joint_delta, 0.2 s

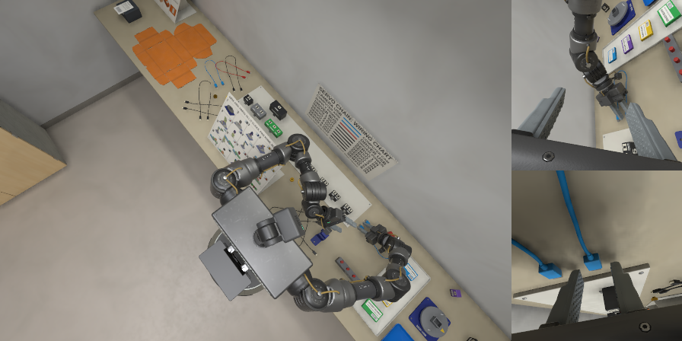R joints 73 38 -113 56 -31 43 -143, 600 -299 801, 4 66 -75, -100 6 0, 33. L joints 79 -3 -77 124 -64 -57 61, 397 -194 1123, 45 -79 -42, -49 18 -85, 72. Torso joints 778. Base. Camera -61 -8 2284, 25 22 -94, 78 -63 6

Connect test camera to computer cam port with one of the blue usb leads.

R494491495482505510494500 B500500500
